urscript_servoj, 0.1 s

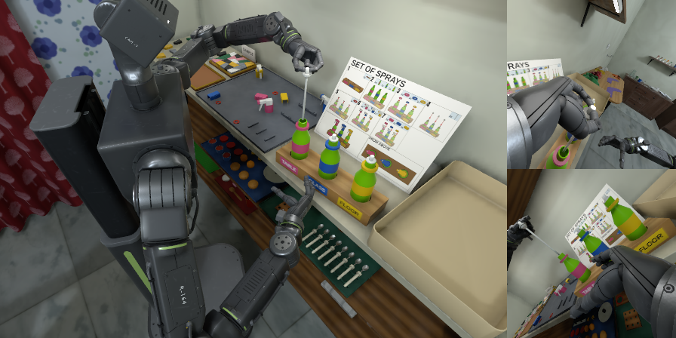R joints -8 48 -21 127 119 -22 11, 375 -72 937, -14 99 0, 99 14 0, 81, tips 13 -10 103, 18 89 104, 3 90 105, -11 90 102, -24 88 86. L joints 88 66 -70 112 131 -43 40, 466 107 1173, -32 -86 -40, -94 35 0, 2, tips 15 -28 90, 16 -48 91, 5 -38 53, -8 -35 48, -18 -34 43. Torso joints 681. Base. Camera 181 -604 1569, 12 69 -71, 98 -21 -4
servoj([-0.1478, 0.8396, -0.3670, 2.2103, 2.0824, -0.3807, 0.1921]) # right
rq_move(0) # right
set_thumb([0.013, -0.010, 0.103]) # right
set_index([0.018, 0.089, 0.104]) # right
set_middle([0.003, 0.090, 0.105]) # right
set_ring([-0.011, 0.090, 0.102]) # right
set_little([-0.024, 0.088, 0.086]) # right
servoj([1.5275, 1.1521, -1.2175, 1.9572, 2.2861, -0.7443, 0.6944]) # left
rq_move(247) # left
set_thumb([0.015, -0.028, 0.090]) # left
set_index([0.016, -0.048, 0.091]) # left
set_middle([0.005, -0.038, 0.053]) # left
set_ring([-0.008, -0.035, 0.048]) # left
set_little([-0.018, -0.034, 0.043]) # left
set_torso([0.681])
set_base([0.000, 0.000, 0.0000])

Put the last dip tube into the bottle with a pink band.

servoj([1.4710, 1.1753, -1.2669, 1.9871, 2.3002, -0.6778, 0.6059]) # left
rq_move(255) # left
set_thumb([0.015, -0.032, 0.088]) # left
set_index([0.016, -0.043, 0.089]) # left
set_ring([-0.009, -0.035, 0.048]) # left
set_base([0.000, 0.000, -0.0003])
